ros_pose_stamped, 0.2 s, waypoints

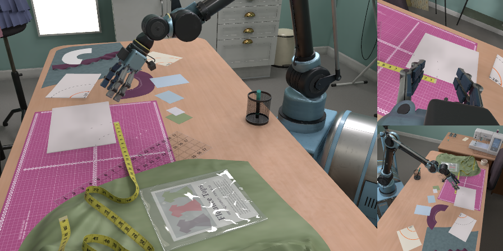R 741 635 129, 35 55 -76, 83 -55 -1, 81. Camera -61 1404 614, 47 -73 -50, -84 -54 0
pose: {position: {x: 0.7414, y: 0.6348, z: 0.1286}, orientation: {x: -0.828, y: -0.441, z: -0.304, w: 0.169}}
gripper: {position: 0.0814}

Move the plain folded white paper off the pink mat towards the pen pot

pose: {position: {x: 0.7827, y: 0.6664, z: 0.1125}, orientation: {x: -0.846, y: -0.402, z: -0.315, w: 0.151}}
gripper: {position: 0.0844}
